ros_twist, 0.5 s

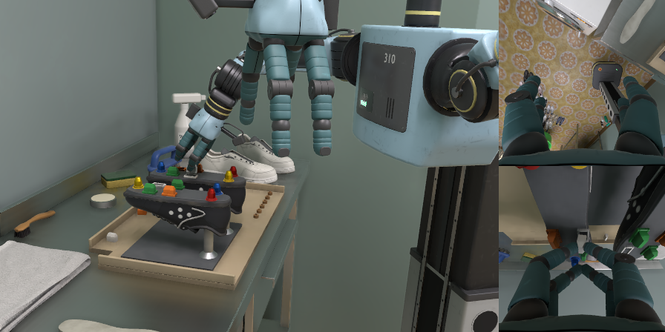R 447 -264 1091, 44 -23 -87, 46 89 0, 4, tips 19 -11 130, 19 10 130, -19 5 128, -19 -5 128. L 429 388 1312, 0 0 -100, 0 -100 0, 112, tips 19 66 131, 19 -66 131, -19 -66 131, -19 66 131. Base. Camera 574 853 1413, -23 -93 -28, -97 23 3

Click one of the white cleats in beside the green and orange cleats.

right_twist: {linear: {x: 0.001, y: 0.001, z: 0.002}, angular: {x: 0.00, y: 0.00, z: 0.00}}
right_gripper: {position: 0.000}
right_thumb: {thumb_x: 0.000, thumb_y: 0.000, thumb_z: 0.000}
right_index: {index_x: 0.000, index_y: 0.000, index_z: 0.000}
right_middle: {middle_x: 0.000, middle_y: 0.000, middle_z: 0.000}
right_ring: {ring_x: 0.000, ring_y: 0.000, ring_z: 0.000}
left_twist: {linear: {x: 0.001, y: 0.000, z: 0.000}, angular: {x: 0.00, y: 0.00, z: 0.00}}
left_gripper: {position: 0.112}
left_thumb: {thumb_x: 0.000, thumb_y: 0.000, thumb_z: 0.000}
left_index: {index_x: 0.000, index_y: 0.000, index_z: 0.000}
left_middle: {middle_x: 0.000, middle_y: 0.000, middle_z: 0.000}
left_ring: {ring_x: 0.000, ring_y: 0.000, ring_z: 0.000}
cmd_vel: {linear: {x: 0.000, y: 0.000}, angular: {z: 0.000}}
